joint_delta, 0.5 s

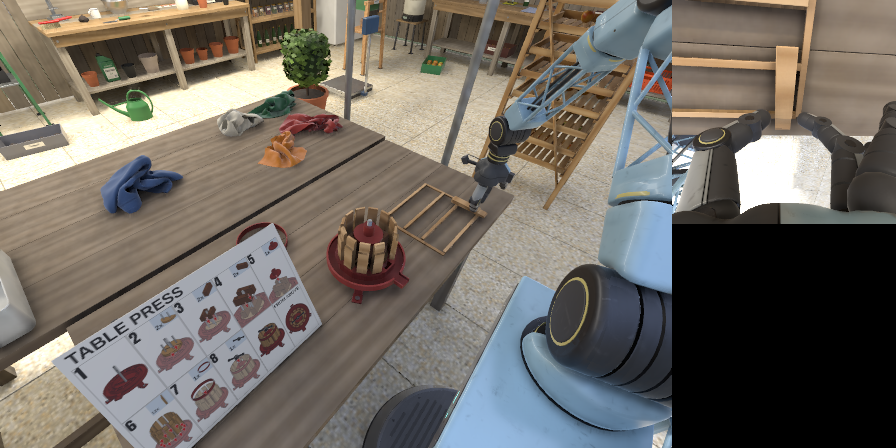R joints 74 47 17 105 -28 30 54, 370 -589 57, 0 -5 -100, -5 -100 5, 36, tips 0 -30 176, 30 125 157, 0 29 178, -30 125 157. Torso joints 554. Camera 219 372 744, 46 -55 -70, -76 -65 2

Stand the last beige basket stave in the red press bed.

R488523485495496479505501t500499500i500500500m500500500r500500500
